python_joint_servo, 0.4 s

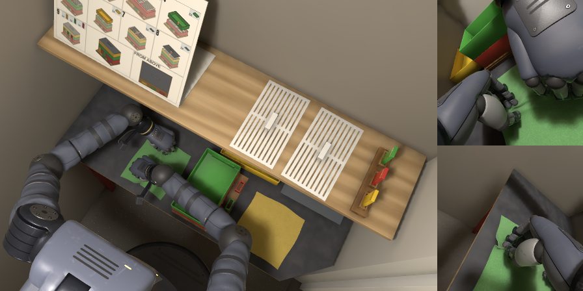R joints 47 -7 -91 68 53 -42 -9, 370 233 735, 1 1 -100, 8 100 1, 0, tips 16 49 120, 22 54 125, 4 44 124, -12 47 122, -28 49 109. L joints 27 37 -38 75 83 -68 -76, 493 223 735, 1 -2 -100, -10 100 -2, 9, tips 15 -24 124, 21 -48 124, 4 -50 125, -13 -47 122, -27 -49 109. Torso joints 724. Base. Camera 160 -166 2115, 31 16 -94, 51 -86 3
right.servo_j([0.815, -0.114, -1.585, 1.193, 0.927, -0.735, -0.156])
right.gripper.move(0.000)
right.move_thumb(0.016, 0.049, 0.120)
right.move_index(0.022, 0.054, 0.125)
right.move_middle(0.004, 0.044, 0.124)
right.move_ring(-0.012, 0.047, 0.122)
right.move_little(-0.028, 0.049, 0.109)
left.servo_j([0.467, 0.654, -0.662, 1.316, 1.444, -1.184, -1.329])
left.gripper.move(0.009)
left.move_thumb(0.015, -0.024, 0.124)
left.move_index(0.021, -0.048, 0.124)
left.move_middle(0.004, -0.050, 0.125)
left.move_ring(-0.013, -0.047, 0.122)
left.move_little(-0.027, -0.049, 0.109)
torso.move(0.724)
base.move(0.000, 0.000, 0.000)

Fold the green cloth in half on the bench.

right.servo_j([0.815, -0.116, -1.585, 1.189, 0.931, -0.734, -0.159])
right.move_thumb(0.018, 0.059, 0.116)
right.move_index(0.020, 0.044, 0.121)
right.move_middle(0.005, 0.041, 0.123)
right.move_ring(-0.012, 0.047, 0.121)
right.move_little(-0.028, 0.050, 0.109)
left.servo_j([0.467, 0.648, -0.663, 1.298, 1.448, -1.184, -1.343])
left.gripper.move(0.000)
left.move_thumb(0.017, -0.052, 0.117)
left.move_index(0.020, -0.038, 0.121)
left.move_middle(0.004, -0.042, 0.122)
left.move_ring(-0.013, -0.048, 0.122)
left.move_little(-0.028, -0.050, 0.109)
